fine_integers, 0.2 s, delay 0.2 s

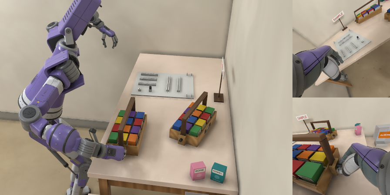R 265 -519 41, 26 61 -74, 92 -39 0, 6, tips 15 32 124, 16 60 126, 7 45 64, -10 42 58. L 340 360 222, 0 0 -100, -92 39 0, 38, tips 16 -20 125, 21 -73 126, 4 -73 126, -13 -74 122. Base. Camera 127 -1662 1064, 19 83 -53, 97 -23 0
26471,-51858,4128,-21831,-14383,-8332,567,1458,3177,12442,1570,6021,12607,651,4467,6446,-1005,4204,5776,33987,35957,22171,17324,-26186,46,3831,1550,-2008,12479,2100,-7345,12569,441,-7333,12566,-1269,-7371,12188,0,0,0

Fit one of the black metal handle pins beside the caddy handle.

26474,-51837,4139,-21829,-14385,-8332,1443,1451,2483,12440,1471,7015,12589,651,4466,6645,-1005,4104,6076,33989,35968,22164,17323,-26185,47,3839,1551,-1945,12477,2094,-7279,12497,444,-7308,12536,-1266,-7377,12183,0,-1,-1
